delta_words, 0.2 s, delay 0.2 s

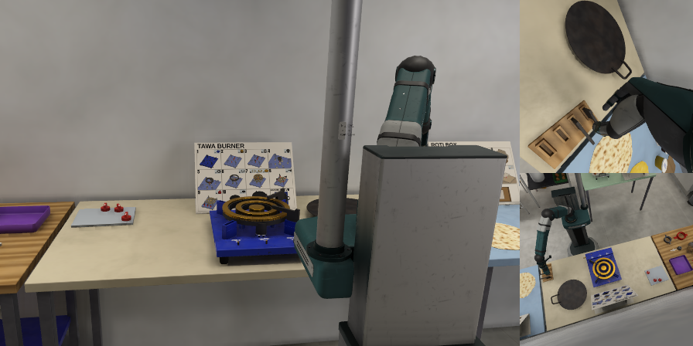R 566 447 1526, 36 89 -28, -24 37 90, 16, tips 16 25 124, 15 69 125, 6 43 74. Base. Camera 1464, 1 26 97, 100 -3 0

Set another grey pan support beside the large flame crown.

R right 70 down 45 near 18 tipnear 2 cw 6 tipleft 1 open 1t500499500i500500500m500500500 B500500500
